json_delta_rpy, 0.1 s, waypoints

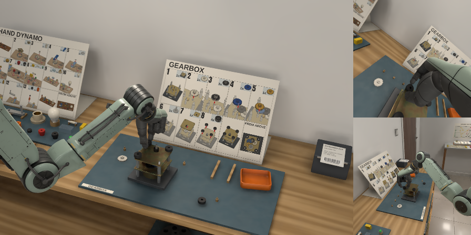R 565 -313 980, 2 0 -100, 99 -10 2, 13, tips 20 34 148, 21 80 149, 8 52 78, -14 50 69. Camera -777 -712 1944, 83 19 -53, 25 -97 4

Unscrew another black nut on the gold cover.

{"arm": {"position": {"x": -0.7, "y": 0.3, "z": 0.7}, "rotation": {"roll": -0.3, "pitch": 0.1, "yaw": -10.3}, "thumb": {"thumb_x": 0.0, "thumb_y": -1.3, "thumb_z": 0.0}, "index": {"index_x": 0.1, "index_y": 0.5, "index_z": 0.0}, "middle": {"middle_x": 0.0, "middle_y": 0.2, "middle_z": 3.7}, "ring": {"ring_x": 0.0, "ring_y": -0.5, "ring_z": 3.7}}}
